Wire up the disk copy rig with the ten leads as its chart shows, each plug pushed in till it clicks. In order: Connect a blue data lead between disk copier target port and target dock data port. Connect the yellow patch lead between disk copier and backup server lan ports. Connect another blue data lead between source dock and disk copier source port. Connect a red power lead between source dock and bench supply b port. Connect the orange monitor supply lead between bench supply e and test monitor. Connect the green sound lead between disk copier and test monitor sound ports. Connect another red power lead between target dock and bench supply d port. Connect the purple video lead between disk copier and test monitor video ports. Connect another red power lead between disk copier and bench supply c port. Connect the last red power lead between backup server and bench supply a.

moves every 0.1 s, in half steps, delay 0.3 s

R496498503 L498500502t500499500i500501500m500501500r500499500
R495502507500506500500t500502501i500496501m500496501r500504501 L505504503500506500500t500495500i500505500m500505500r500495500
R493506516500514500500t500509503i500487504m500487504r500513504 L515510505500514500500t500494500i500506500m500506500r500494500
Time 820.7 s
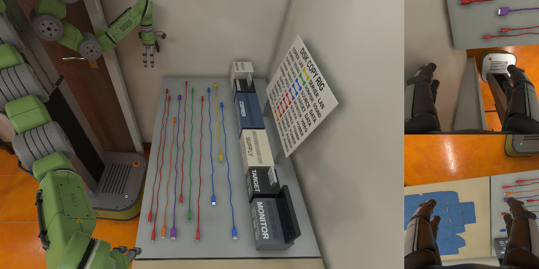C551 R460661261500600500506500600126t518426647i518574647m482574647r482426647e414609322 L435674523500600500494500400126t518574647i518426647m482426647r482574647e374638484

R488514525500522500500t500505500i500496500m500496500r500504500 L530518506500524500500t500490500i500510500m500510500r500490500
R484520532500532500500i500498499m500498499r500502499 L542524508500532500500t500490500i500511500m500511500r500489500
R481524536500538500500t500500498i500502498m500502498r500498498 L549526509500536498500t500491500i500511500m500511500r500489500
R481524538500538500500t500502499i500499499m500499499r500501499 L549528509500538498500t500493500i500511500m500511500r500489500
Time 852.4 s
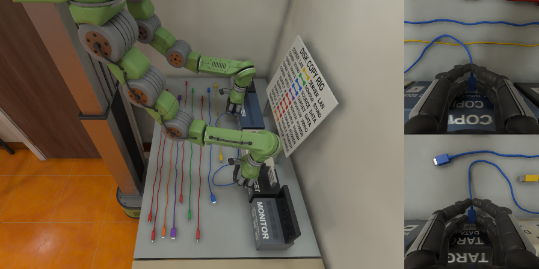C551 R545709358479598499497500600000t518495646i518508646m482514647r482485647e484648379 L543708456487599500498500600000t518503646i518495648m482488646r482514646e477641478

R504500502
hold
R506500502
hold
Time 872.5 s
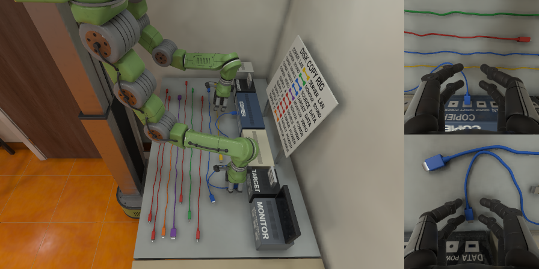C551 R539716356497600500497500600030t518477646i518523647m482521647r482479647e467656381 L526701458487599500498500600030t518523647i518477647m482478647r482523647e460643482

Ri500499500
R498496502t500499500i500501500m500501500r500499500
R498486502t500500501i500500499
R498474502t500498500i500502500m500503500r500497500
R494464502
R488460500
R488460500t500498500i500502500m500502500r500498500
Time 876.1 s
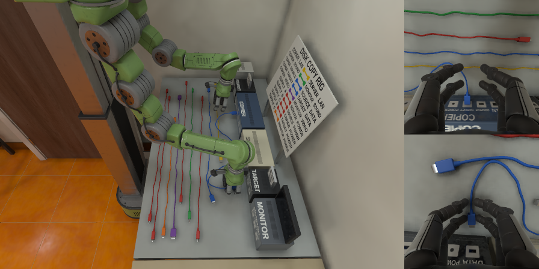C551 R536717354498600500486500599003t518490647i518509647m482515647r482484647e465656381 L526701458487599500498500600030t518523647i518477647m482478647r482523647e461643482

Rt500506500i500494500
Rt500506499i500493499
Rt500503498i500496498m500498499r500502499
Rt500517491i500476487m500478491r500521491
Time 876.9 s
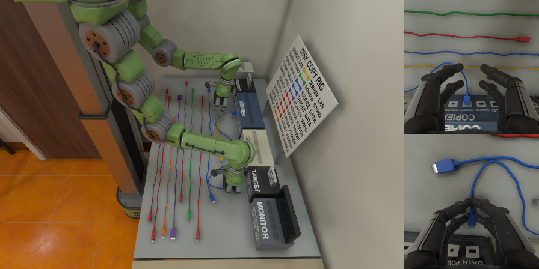C551 R536717354497600500486500599000t518495647i518505647m482513646r482486646e465656381 L526701458487599500498500600030t518523647i518477647m482478647r482523647e461643482

Rt500533475
R498500500500498500500
hold
hold
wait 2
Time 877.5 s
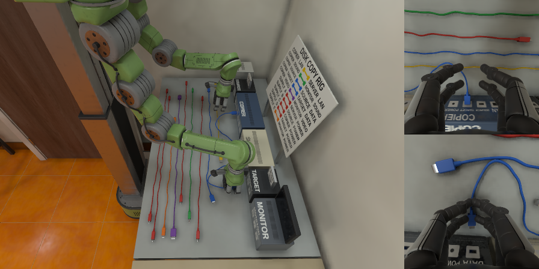C551 R536717354497600500485500599000t518497646i518505647m482513645r482487645e466656381 L526701458487599500498500600030t518523647i518477647m482478647r482523647e460643482

R498498502
R498492502
R498486502
R494476500
R490470500
R488466500
R484468499
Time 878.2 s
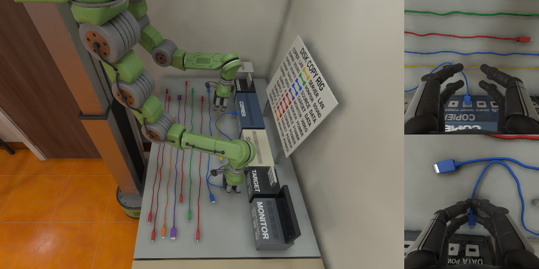C551 R536716354497600500485500599000t518497646i518505647m482513645r482487645e465656381 L526701458487599500498500600030t518523647i518477647m482478647r482523647e461643482

R484474497
R486480498
R492488500
hold
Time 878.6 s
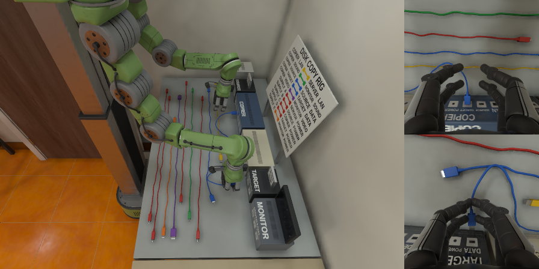C551 R533709354498600500485500599000t518497646i518505647m482513645r482487645e463657382 L526701458487599500498500600030t518523647i518477647m482478647r482523647e460643482

hold
hold
R502482508500506502500
R510470512500512504500
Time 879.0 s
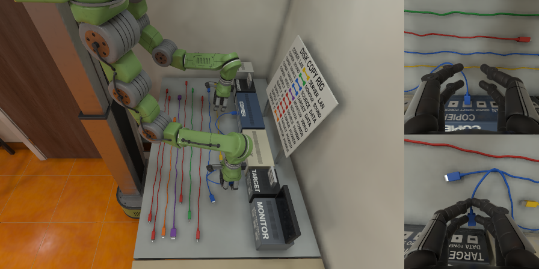C551 R532707353498600500485500599000t518497646i518505647m482513645r482487645e463657382 L526701458487599500498500600030t518523647i518477647m482478647r482523647e461643482

R522484515498516504500
R532510515500516504500
R532524513500512504500
R526522507
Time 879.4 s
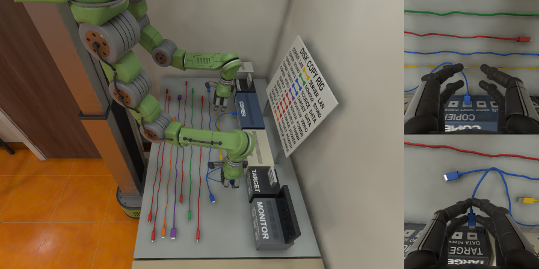C551 R534704355496600500491500600000t518497646i518505647m482513645r482487645e466655381 L526701458487599500498500600030t518523647i518477647m482478647r482523647e461643482

R514512502
hold
hold
R498498502500500498500
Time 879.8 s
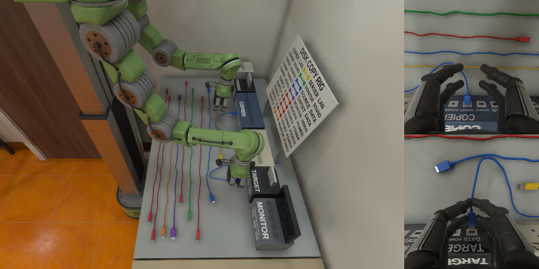C551 R540708357493600500498500600000t518497646i518505647m482513645r482487645e471654381 L526701458487599500498500600030t518523647i518477647m482478647r482523647e460643482

hold
hold
R498498500
hold
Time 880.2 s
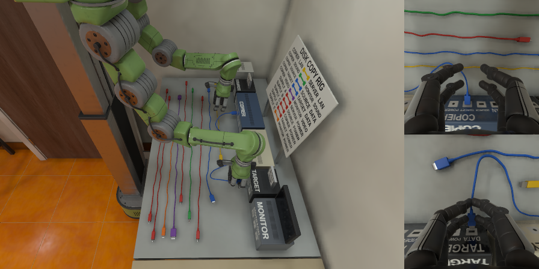C551 R540708357494600500498500600000t518497646i518505647m482513645r482487645e471654381 L526701458487599500498500600030t518523647i518477647m482478647r482523647e460643482

hold
hold
R502498500
R506500498
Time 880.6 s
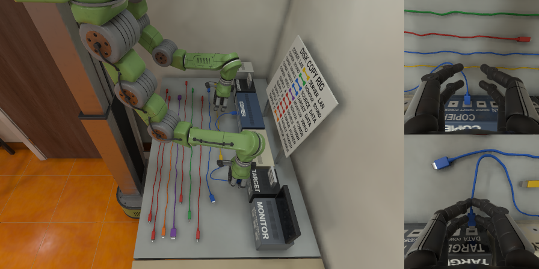C551 R540708357494600500498500600000t518497646i518505647m482513645r482487645e471654381 L526701458487599500498500600030t518523647i518477647m482478647r482523647e460643482

R508500498500498502500
R508500500
R508498502500500500500
R508498502
R508498502
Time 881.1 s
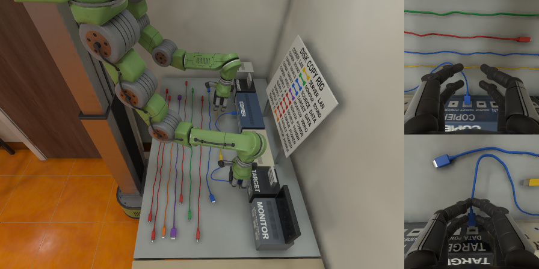C551 R542708356493600500497500600000t518497646i518505647m482513645r482487645e473653380 L526701458487599500498500600030t518523647i518477647m482478647r482523647e460643482

R508498502
R510498500
R512498500
R514498500
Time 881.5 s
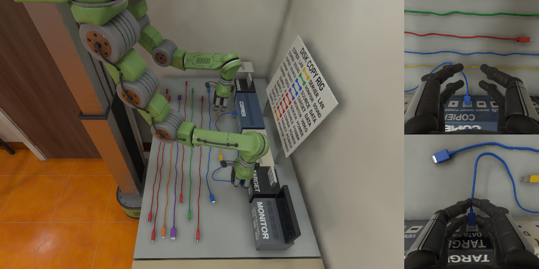C551 R544709356493600500497500600000t518497646i518505647m482513645r482487645e475653380 L526701458487599500498500600030t518523647i518477647m482478647r482523647e460643482

R516496501
hold
R508498500 L500500500
hold
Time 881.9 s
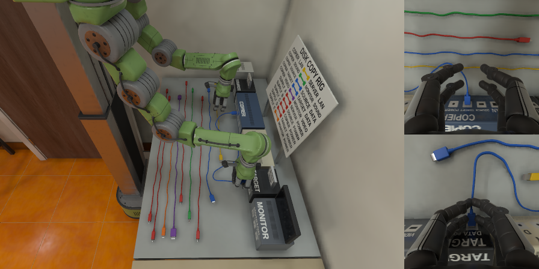C551 R545709356493600500497500600000t518497646i518505647m482513645r482487645e477652379 L526701458487599500498500600030t518523647i518477647m482478647r482523647e461643482

hold
R502498500
R496498500i500453459m500456468r500544468
R496498500t500523484i500463472m500465478r500535478
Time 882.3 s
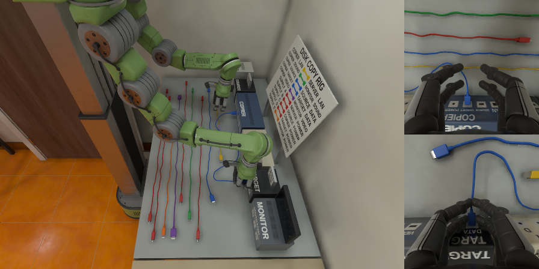C551 R545709356493600500497500600000t518497646i518505647m482513645r482487645e477652379 L526701458487599500498500600030t518523647i518477647m482478647r482523647e461643482

Rt500502495i500490491m500486494r500514494
Rt500487500i500511499m500504501r500497501
Rt500484501i500515499m500507501r500494501
Rt500486502m500507501r500494501
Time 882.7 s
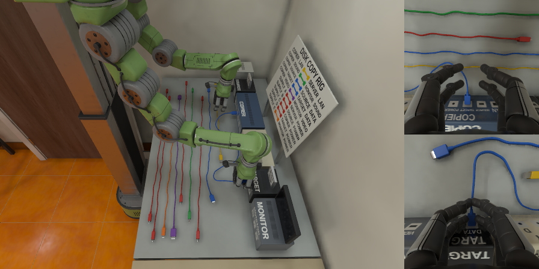C551 R545709356493600500497500600000t518496646i518505647m482513646r482487645e476652380 L526701458487599500498500600030t518523647i518477647m482478647r482523647e461643482

Rt500494501i500508501r500495501
Rm500501500r500498500
R498494502r500501500 L498500504500498500500m500499500
R494478502r500501500 L498500514500492500500
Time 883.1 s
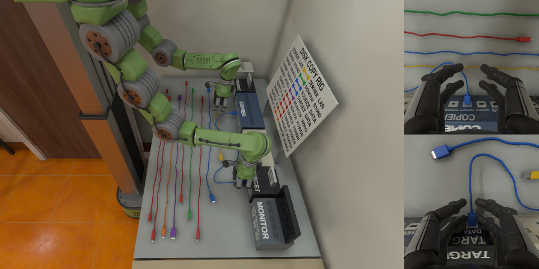C551 R545709356493600500497500600022t518481646i518518646m482519647r482481647e476652380 L526701458487599500498500600030t518523647i518477647m482478647r482523647e461643482

R488462504500504500500t500498500i500502500m500502500r500498500 L495498526500484500500t500502500i500498500m500498500r500502500
R477462515500514500500m500502500r500498500 L495498540500476498500
R467474531500526500500t500497500i500503500m500503500r500497500 L494498550500468498500t500502500m500498500r500502500
R461484539500534500500t500497500i500504500m500503500r500497500 L494500556500464498500i500498500m500498500r500502500
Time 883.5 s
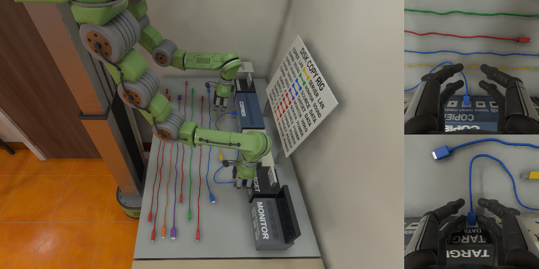C551 R545706356493600500497500600023t518481646i518519646m482520647r482481647e475652380 L526701460487599499494500600030t518523647i518477647m482477647r482523647e460643483

R461492541500538500500r500497500 L496500558502464498500t500502500m500498500
R465496539500538500500t500496500i500504500m500504500r500496500 L494500554502464498500
R471498535500538500500m500503500 L494500550502464498500t500501500
R477498533500538500500 L497500544502464498500
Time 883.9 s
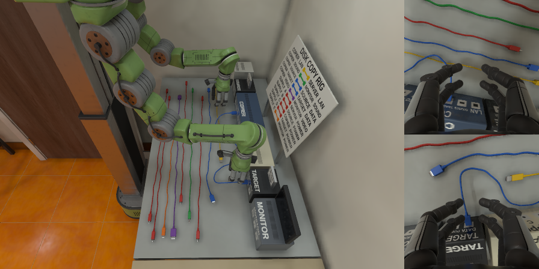C551 R538701362494600501517500599029t518477646i518523646m482523647r482478647e468655383 L525701470489599496471500596035t518525647i518475647m482475647r482525647e456645486

R483500531500540500500 L497502542504462498500
R489502528500540500500i500501500r500499500 L497502540504462498500
R491502526500538500500 L495502538502464498500
R493500526500538500500 L495500538502464498500
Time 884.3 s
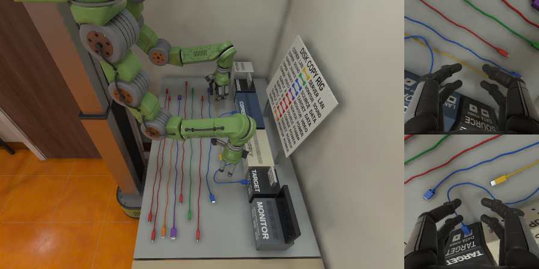C551 R533700369495600502541500591036t518474647i518526646m482526647r482474647e463656385 L525701479491599495450500587037t518527647i518474647m482474647r482526647e454646488

R493500528500538500500 L495500538504464500500
R493500528500538500500 L497500538504464500500
R491502526500538500500 L497500538502464498500
R493500526500538500500 L497502538502464498500
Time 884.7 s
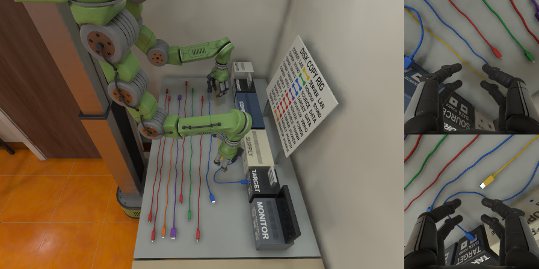C551 R531701375496600503568501574037t518474647i518526646m482526647r482474647e460658387 L524701488494600494426499567037t518527647i518474647m482474647r482526647e451647489

R493500526500538498500 L495502536502464498500
R493502526500538498500 L497500536502464498500
R493502526500538500500 L495502538502462500500
R493502528500538500500 L497502540504462500500
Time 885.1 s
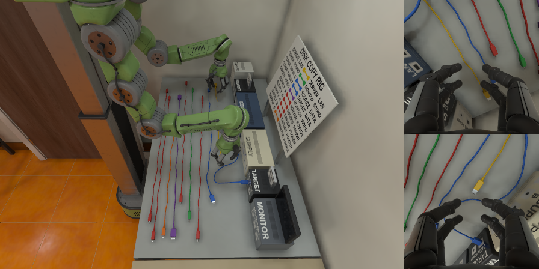C551 R530701380497600503584501555037t518474647i518527646m482526647r482474647e458658388 L524702495496600494412499548037t518527647i518474647m482474647r482526647e450648490

R493502530500538500500 L495504544504464498500
R493508538500538500500 L494508554502466498500
R494512546500536500500 L496512560502468500500
R495512544500528498500 L496512554502474500500
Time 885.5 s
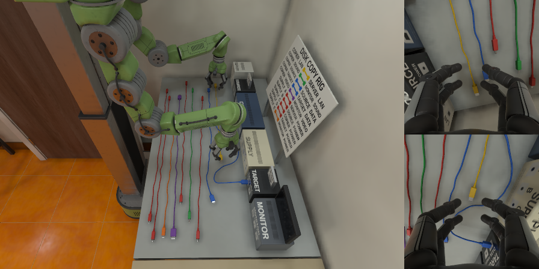C551 R529702387498600503597501526037t518474647i518527646m482526647r482474647e455659389 L524702504498600495402499519037t518527647i518474647m482474647r482526647e450650491

R497510534500518498500 L497508542502482500500
R497504518500510500500 L497504522
hold
hold
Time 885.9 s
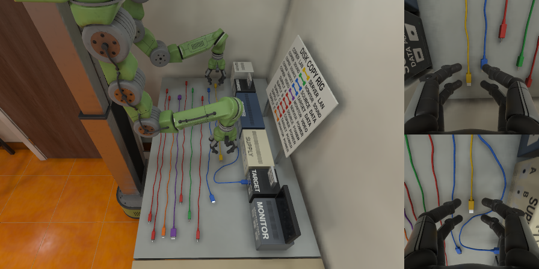C551 R528704396499600503600500503037t518474647i518527646m482526647r482474647e453659390 L523705516499600496400499498037t518527647i518474647m482474647r482526647e452650493

R498500498
hold
hold
hold
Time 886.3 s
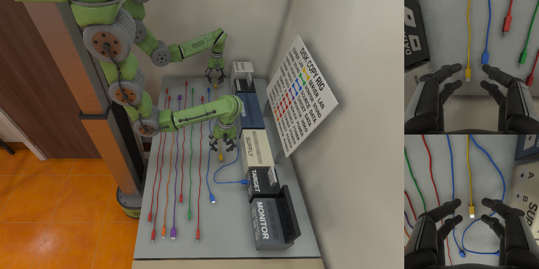C551 R528705397499600503600501500037t518474647i518527646m482526647r482474647e454659390 L523705518499600496400499496037t518527647i518474647m482474647r482526647e452650493

R498500498 L498498498
hold
hold
hold
R498516500500498498500t500505500i500495500m500494500r500505500 L504514494502500498500t500495500i500506500m500506500r500494500
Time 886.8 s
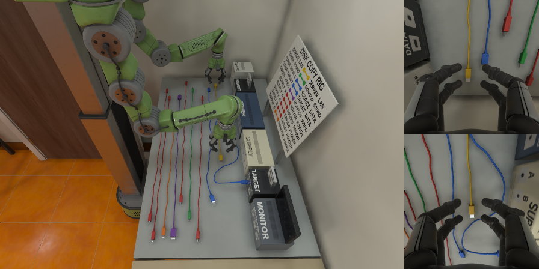C551 R528705397499600503600501500037t518474647i518527646m482526647r482474647e454659390 L523705517499600496400499497037t518527647i518474647m482474647r482526647e452650493

R498532498500496498500 L508530492
R496538498500496500500t500505500r500505500 L508536492t500495500
R498534498500496498500i500497499m500496499r500504499 L506532494t500497499i500506498m500505498r500495498
R496528500t500509497i500487496m500487495r500514495 L502528496500500498500t500491498i500513496m500512496r500488496
R496522500t500502499i500498499m500497499r500503499 L498522498t500499500i500500499m500501500r500499500
